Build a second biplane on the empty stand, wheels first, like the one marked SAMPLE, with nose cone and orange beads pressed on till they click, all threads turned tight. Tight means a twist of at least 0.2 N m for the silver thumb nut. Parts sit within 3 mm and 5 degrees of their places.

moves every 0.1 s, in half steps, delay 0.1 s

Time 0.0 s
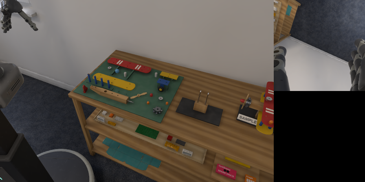C542 R314637557500600500400500504152t500408676i530590678m500590678r470590678e329521471

hold
B500500497
B500500490
B500500479
R504500500 B500500468
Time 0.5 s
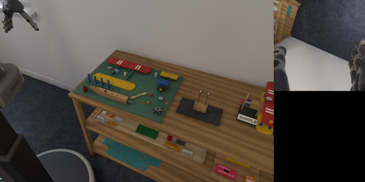C542 R317637557500600500400500506152t500408676i530590678m500590678r470590678e330521471

B500500459
B500500450
R502500500 B500500443
B500500436
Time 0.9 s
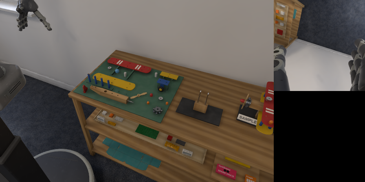C542 R340637560500600500402500520152t500408676i530590678m500590678r470590678e340521473

B500500431
R502498500 B500500426
B500500424
B500500423
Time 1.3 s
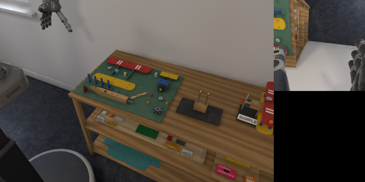C542 R377637557500600500409500541152t500408676i530590678m500590678r470590678e357521472

B500500422
B500500424
B500500427
B500500432
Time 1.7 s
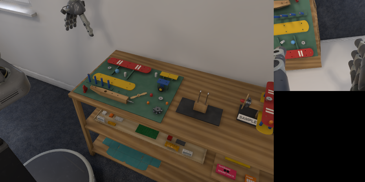C542 R415637546500600500421500561152t500408676i530590678m500590678r470590678e376521468

B500500437
R498500500 B500500444
B500500452
B500500461
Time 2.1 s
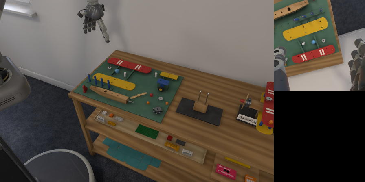C542 R440637532500600500432500574152t500408676i530590678m500590678r470590678e390521461

R498500502 B500500470
B500500480
B500500491
R496500502
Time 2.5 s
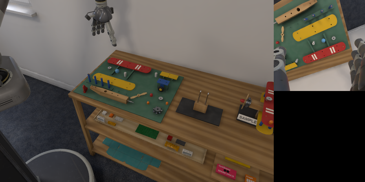C542 R453637523500600500440500580152t500408676i530590678m500590678r470590678e396521457

hold
hold
hold
R500500500 B500500499
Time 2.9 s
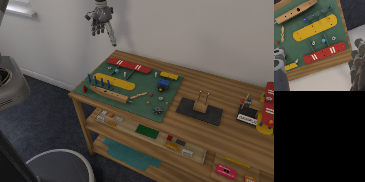C542 R453637522500600500440500580152t500408676i530590678m500590678r470590678e396521456

B500500496
B500500490
B500500484
B500500478
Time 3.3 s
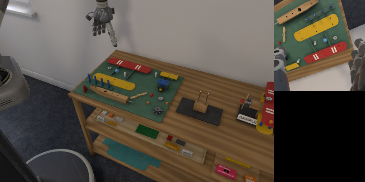C542 R455637520500600500442500581152t500408676i530590678m500590678r470590678e397521456

R502500498 B500500472
B500500466
B500500461
B500500456
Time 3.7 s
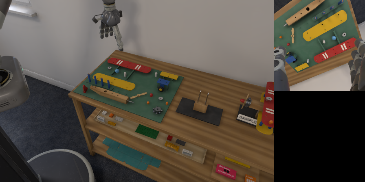C542 R467637510500600500449500586152t500408676i530590678m500590678r470590678e402521452

R500500498 B500500451
B500500447
R502498498 B500500442
B500500438
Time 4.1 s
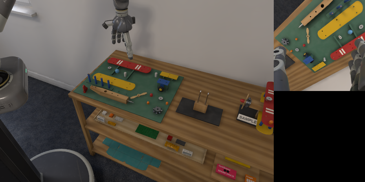C542 R483637489500600500463500593152t500408676i530590678m500590678r470590678e410521443

B500500433
B500500430
R500500498 B500500427
B500500425
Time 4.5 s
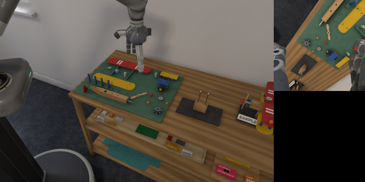C542 R501637459500600500484500599152t500408676i530590678m500590678r470590678e419521429

B500500422
B500500420
B500500419
B500500418
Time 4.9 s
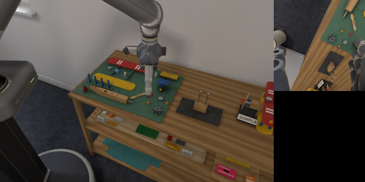C542 R512637419500600500508500600152t500408676i530590678m500590678r470590678e425521411

B500500417
B500500417
B500500417
B500500417
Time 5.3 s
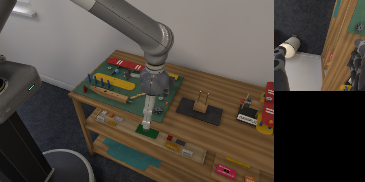C542 R514637382500600500530500595152t500408676i530590678m500590678r470590678e427521390

B500500419
B500500420
B500500422
B500500424
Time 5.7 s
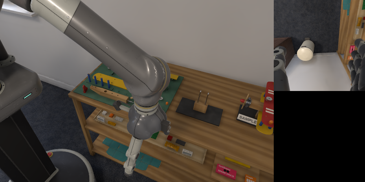C542 R504637335500600500556500583152t500408676i530590678m500590678r470590678e423521370

B500500428
B500500431
B500500434
B500500438
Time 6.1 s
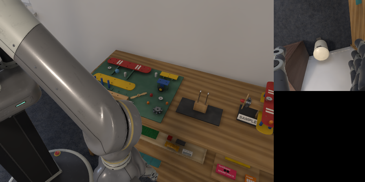C542 R487637302500600500573500568152t500408676i530590678m500590678r470590678e416521354

R500500502 B500500443
B500500447
B500500452
B500500457
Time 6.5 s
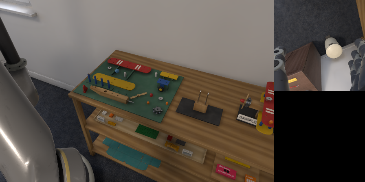C542 R469637280500600500584500555152t500408676i530590678m500590678r470590678e408521342

B500500462
B500500468
R502500502 B500500473
B500500479
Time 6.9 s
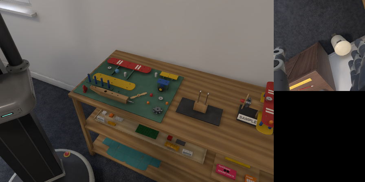C542 R457637268500600500589500546152t500408676i530590678m500590678r470590678e401521335

B500500485
B500500491
hold
B502500504
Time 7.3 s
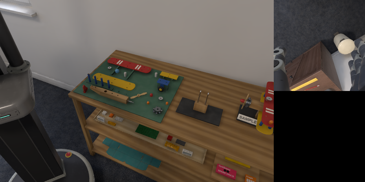C542 R450637263500600500591500541152t500408676i530590678m500590678r470590678e398521333

B504500510
R502500500 B507500516
B510500523
R502500500 B512500529
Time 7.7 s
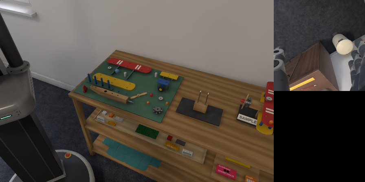C542 R454637264500600500590500544152t500408676i530590678m500590678r470590678e401521332

R502500500 B514500534
B517501540
B520501545
R502500502 B522501549
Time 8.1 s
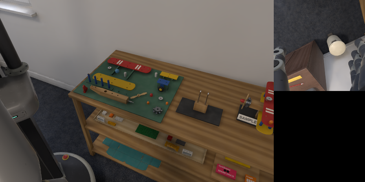C542 R471637270500600500585500553152t500408676i530590678m500590678r470590678e410521333

B524501554
B526501559
B528502563
B530502568
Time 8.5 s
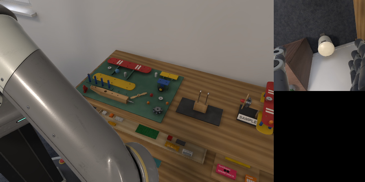C542 R494637283500600500575500566152t500408676i530590678m500590678r470590678e424521335

B531502570
R502500500 B532502572
B534502576
R500500502 B535503579
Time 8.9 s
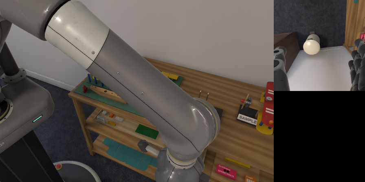C542 R525637310500600500556500583152t500408676i530590678m500590678r470590678e442521341

B535503580
B536503580
B537503581
B537503582
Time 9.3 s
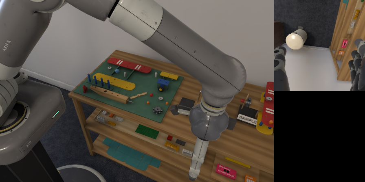C542 R549637344500600500534500594152t500408676i530590678m500590678r470590678e461521353

B536503582
B536503582
B536503580
B535503578
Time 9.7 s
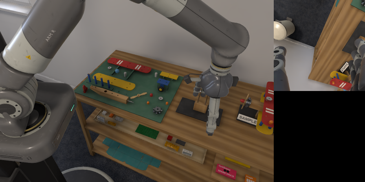C542 R563637378500600500512500599152t500408676i530590678m500590678r470590678e476521369

B534503577
B533503575
B532503571
B531502568
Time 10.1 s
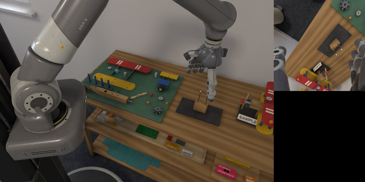C542 R568637418500600500487500599152t500408676i530590678m500590678r470590678e486521388

R500500498 B529502564
B527502562
B526502558
B524502552
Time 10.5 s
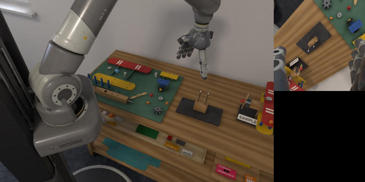C542 R564637455500600500465500594152t500408676i530590678m500590678r470590678e491521405

B521502547
B518502541
R500498498 B516501537
B514501532
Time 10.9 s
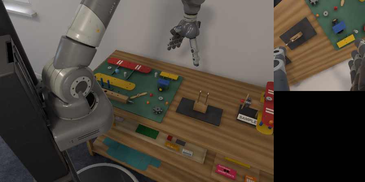C542 R558637477500600500452500588152t500408676i530590678m500590678r470590678e492521419

R502500498 B512501527
B509501521
B506501515
R500500496 B503501510
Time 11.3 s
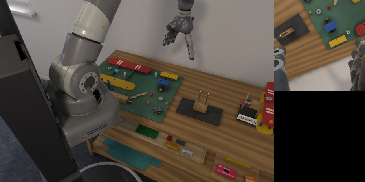C542 R554637488500600500446500584152t500408676i530590678m500590678r470590678e493521426

hold
hold
B500500500
R500506500e500506500
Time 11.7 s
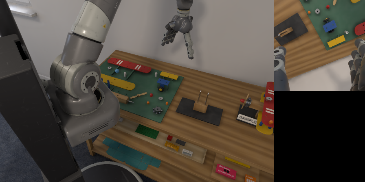C542 R553637489500600500445500583152t500408676i530590678m500590678r470590678e493521427

R500520500e500520500
R500536500e500534500
R500546500e502542502
R500550500e502544502
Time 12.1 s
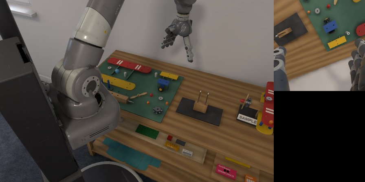C542 R553643489500600500445500583152t500408676i530590678m500590678r470590678e493525427

R500546500e500542502
R500540500e500540500
R500536500e500538498
R500538498e500540500
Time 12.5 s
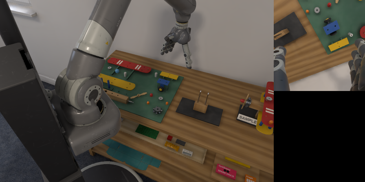C542 R553653489500600500445500583152t500408676i530590678m500590678r470590678e493534427

R500540498e500540500
R498538500e500538500
R500526500e496534498
R500510500e496520496
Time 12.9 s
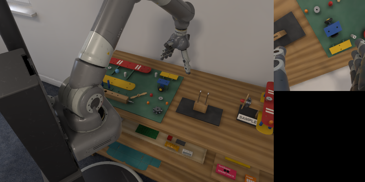C542 R553661489500600500445500583152t500408676i530590678m500590678r470590678e493543427

hold
hold
hold
hold
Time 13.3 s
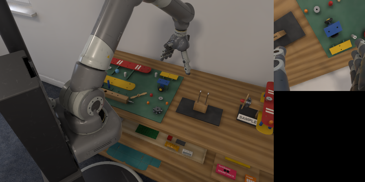C542 R553662489500600500445500583152t500408676i530590678m500590678r470590678e492546427

R498504500500498500500t500504500i500496500m500496500r500496500
R496506502t500512500i500488500m500488500r500488500
R496510504500496500500
R494514504500492500500t500510499i500489499m500489499r500489499
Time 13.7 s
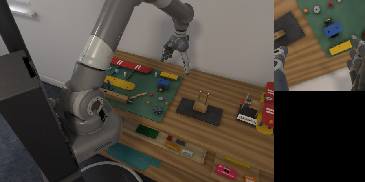C542 R553663489500600500444500583144t500415677i530582679m500582679r470582679e493546427

R490518504500490500500t500508499i500490499m500490499r500490499
R488518503500488500500t500507500i500489500m500489500r500489500
R490520506500488500500t500506500i500488500m500488500r500488500
R490520506502488500500t500507500i500487500m500487500r500487500
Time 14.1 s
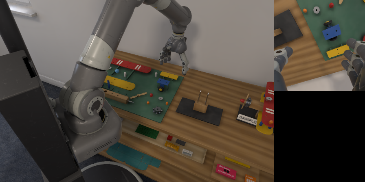C542 R551666490500600500437500578122t500424676i530569678m500569678r470569678e493547428

R490520506502488500500t500507500i500488500m500488500r500488500
R490518508500490500500t500508499i500495500m500495500r500495500
R488520505500490502500t500509499i500495500m500495500r500495500
R488520505500488500500t500510499i500496500m500496500r500496500
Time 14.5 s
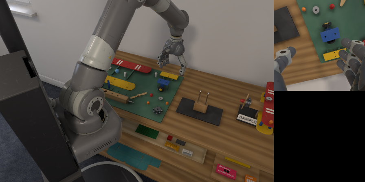C542 R549670492500600500431500573104t500431676i530558678m500558678r470558678e494548429

R490520506500488500500t500510500
R488520507502488500500t500501500
R490520506502490500500t500504501i500496500m500496500r500496500
R490518506500490500500t500503500i500499500m500499500r500499500
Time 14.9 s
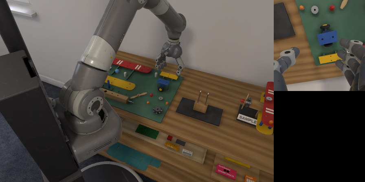C542 R546676493499600501424499565091t500440676i530554678m500554678r470554678e495550430

R490518506500488500500t500501500
R490520508500488500500t500505500i500498500m500498500r500498500
R490520506500488502500t500503500i500501500m500501500r500501500
R490520506502488502500
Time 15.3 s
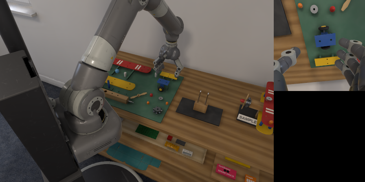C542 R543680495499600500419499558086t500443676i530552678m500552678r470552678e496551431

R490520506502490500500t500501500
R488520505500490500500
R488520505500488500500
R490520506500488500500
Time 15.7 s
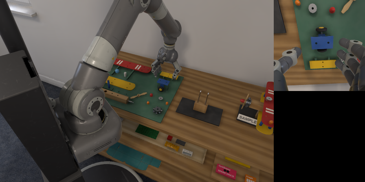C542 R541685496498600501414498551086t500444676i530553678m500553678r470553678e497553433

R492518504500490500500
R492514504502492500500
R494510504500494500500
R496506502
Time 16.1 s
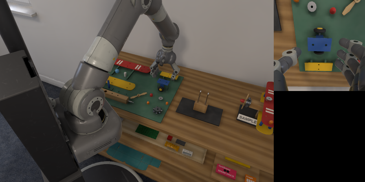C542 R539688497498600501410498544086t500444676i530553678m500553678r470553678e498555434

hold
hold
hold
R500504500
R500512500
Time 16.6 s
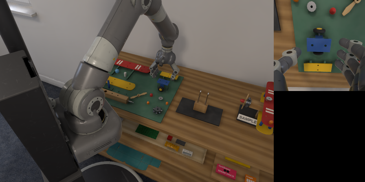C542 R538689497498600500410498544086t500444676i530553678m500553678r470553678e498555435

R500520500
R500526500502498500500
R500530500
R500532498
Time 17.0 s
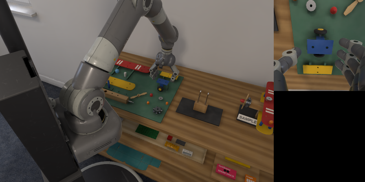C542 R538692497498600500410498544086t500444676i530553678m500553678r470553678e499558436

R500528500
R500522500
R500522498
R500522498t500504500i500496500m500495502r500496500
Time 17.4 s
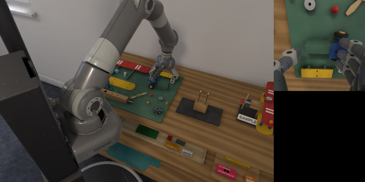C542 R538697497497600502410497543086t500444676i530553678m500553677r470553678e501560437

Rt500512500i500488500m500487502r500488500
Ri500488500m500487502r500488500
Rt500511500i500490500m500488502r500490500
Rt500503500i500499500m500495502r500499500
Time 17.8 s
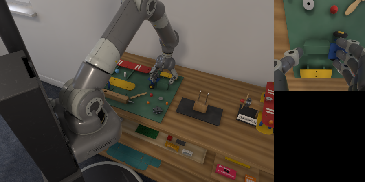C542 R538698498495600503410495543075t500452676i530545678m500550677r470545678e502560436

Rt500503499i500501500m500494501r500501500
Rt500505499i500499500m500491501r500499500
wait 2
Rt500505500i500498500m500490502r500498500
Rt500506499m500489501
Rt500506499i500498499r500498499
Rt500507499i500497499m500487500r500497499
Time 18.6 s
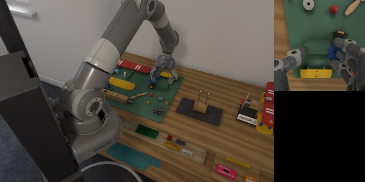C542 R538697498495600503410495543071t500457676i530540678m500551677r470540678e502560436

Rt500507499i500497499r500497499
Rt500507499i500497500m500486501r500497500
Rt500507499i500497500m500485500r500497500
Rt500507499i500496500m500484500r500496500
